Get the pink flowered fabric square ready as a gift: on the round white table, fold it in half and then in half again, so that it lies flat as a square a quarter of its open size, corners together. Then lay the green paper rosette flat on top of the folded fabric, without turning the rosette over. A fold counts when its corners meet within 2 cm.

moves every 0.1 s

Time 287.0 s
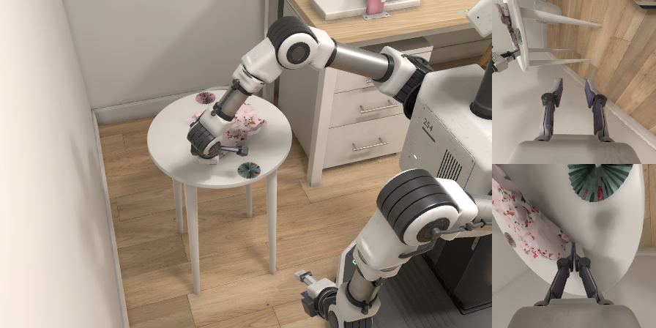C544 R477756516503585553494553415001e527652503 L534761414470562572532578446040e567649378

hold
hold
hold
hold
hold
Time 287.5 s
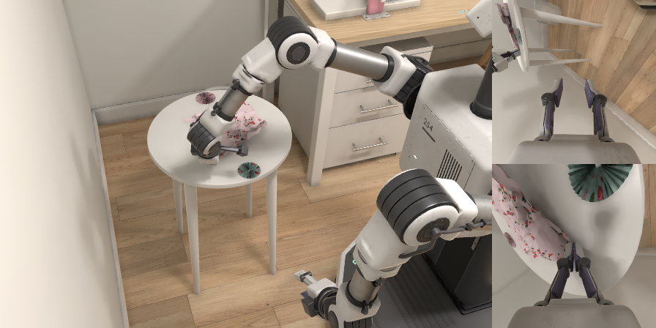C544 R477756516503585553494553415001e527652503 L534761414470562572532578446040e567649378

hold
hold
hold
hold
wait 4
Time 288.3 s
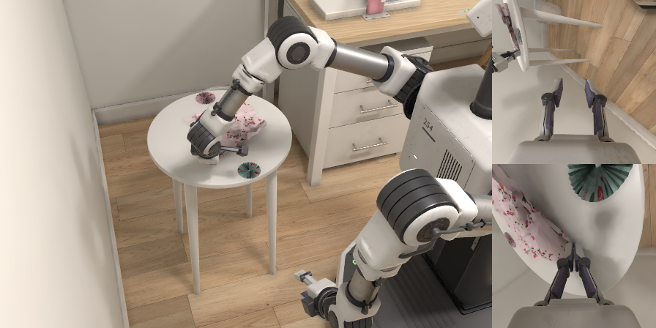C544 R477756516503585553494553415001e527652503 L534761414470562572532578446040e567649378

hold
hold
hold
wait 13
R501498500500500500510
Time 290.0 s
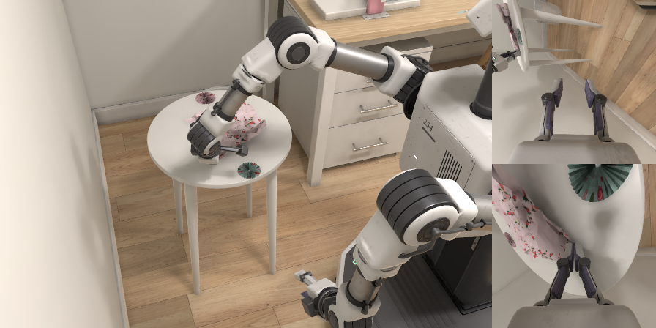C544 R477756516503585553494553415001e527652503 L534761414470562572532578446040e567649378

R501497500500500500519
R501496500
R501496500
R500493497
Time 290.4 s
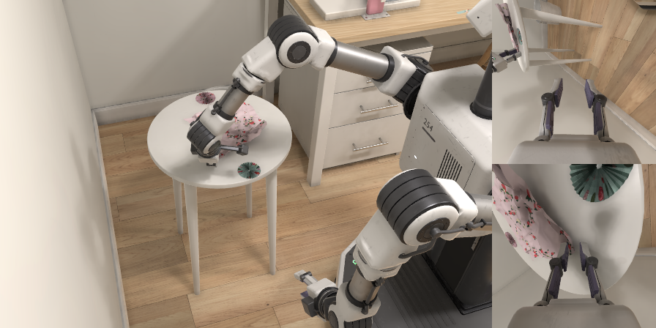C544 R477755516504585553494553415020e527651503 L534760414470562572532578446040e567649378

R500489494
R500483492
R502480495
R506480505497497498500
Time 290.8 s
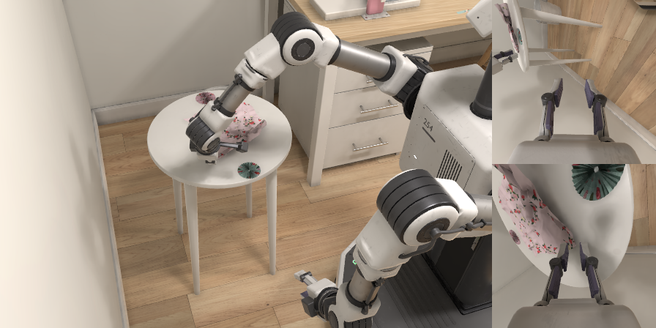C544 R477750514503585553494553415020e530648501 L534761414470562572532578446040e567649378

R511481516493493497503
R516484526490490495500
R519486531488489495500
R520490532488488495500
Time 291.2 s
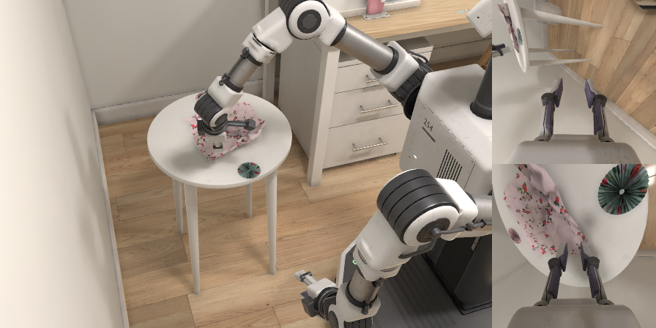C544 R482743522502590543507542410023e534637515 L535760414470562572531578446040e567649378

R520491533488487495500
R521492533488487496500
R521491533488487496504
R521491533488486497500
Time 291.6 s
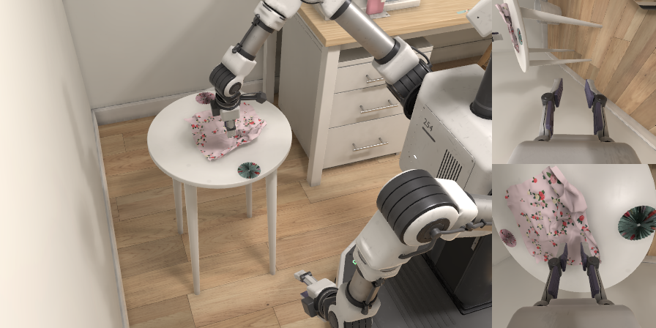C544 R490740535501596526526525407027e541630541 L534761414471562572531578446040e567649377

R520492533488486497500
R521493533488486498500
R521493534489486498503
R521494533489487499500
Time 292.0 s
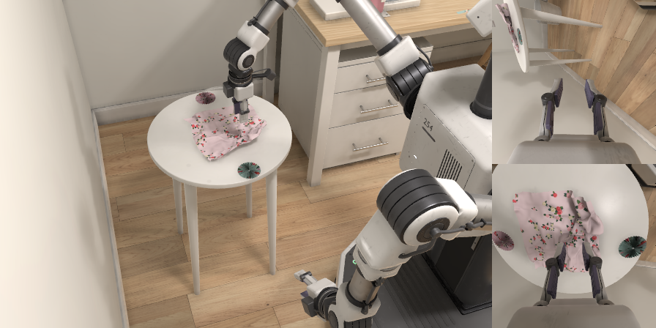C544 R498737548500600509544508411030e553635573 L534760414471562572531578446040e567650377

R519495530490488500500
R513498519494492500500
R506499509
hold
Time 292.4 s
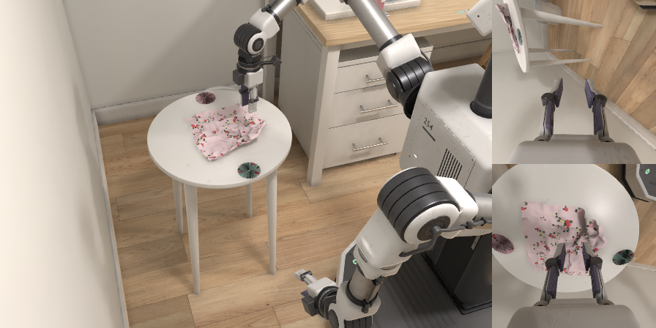C544 R503736556499600499555499416030e564647593 L535760414470562572531578446040e567650377

hold
hold
hold
hold
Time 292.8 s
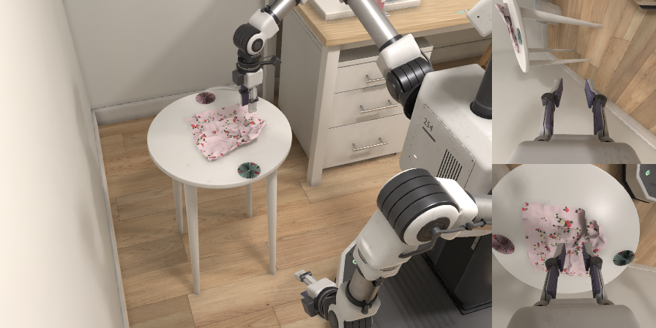C544 R503736556500600500554500416030e563647593 L534760414470562572532578446040e567650378

R501505502499494499494
R502511504498489498488
R502515506498486498500
R502515506498486499494
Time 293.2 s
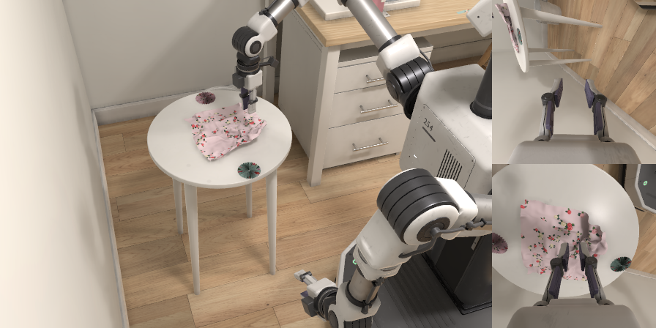C544 R503740557502600498564497423018e562650594 L534760414470562572532578446040e567650378

R502515505498486499500
R502514505498486498500
R502508503499491499500
hold
